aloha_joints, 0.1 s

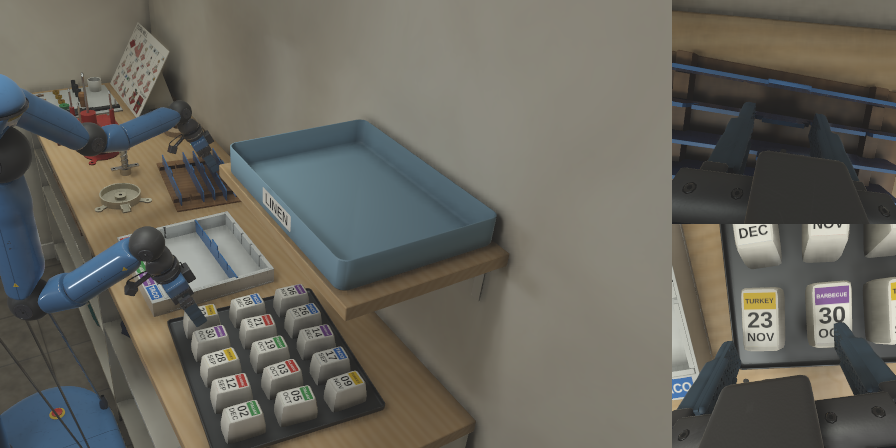R joints 30 -7 135 12 -107 -24, 397 -349 110, 39 0 -92, -1 -100 0, 94. L joints 18 42 54 11 -73 -26, 737 385 64, 43 -5 -90, -12 -99 0, 55. Torso joints 712. Base. Camera 21 -1544 1141, 45 71 -54, 86 -51 6
[0.312, 0.731, 0.943, 0.192, -1.267, -0.454, 0.58, 0.526, -0.123, 2.351, 0.205, -1.871, -0.424, 1.00, 0.712, 0.000, 0.000, 0.000]

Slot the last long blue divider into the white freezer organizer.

[0.312, 0.732, 0.940, 0.192, -1.265, -0.454, 0.50, 0.526, -0.123, 2.351, 0.205, -1.871, -0.424, 1.00, 0.712, 0.000, 0.000, 0.000]
